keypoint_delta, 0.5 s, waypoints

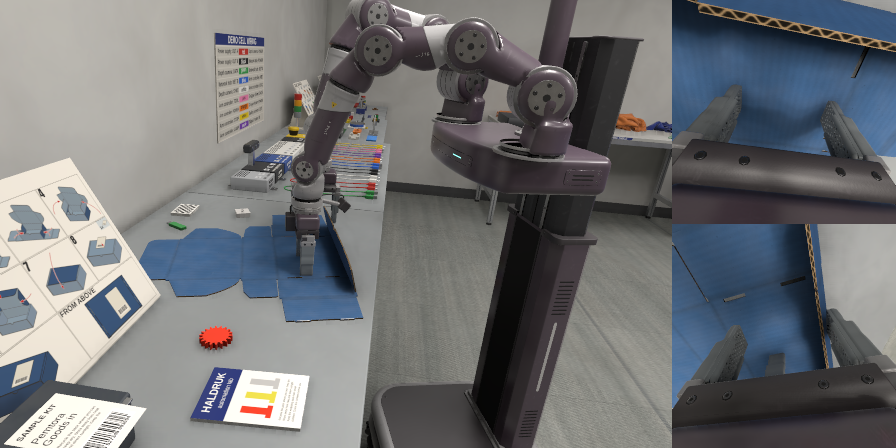R -31 405 1098, -2 100 0, 100 2 9, 90. L -45 463 959, -1 100 0, 16 0 -99, 90. Base. Camera 478, 2 36 93, 100 -6 0

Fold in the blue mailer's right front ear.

R534469518509503509501499490 L503513499500501496500501505 B500500500
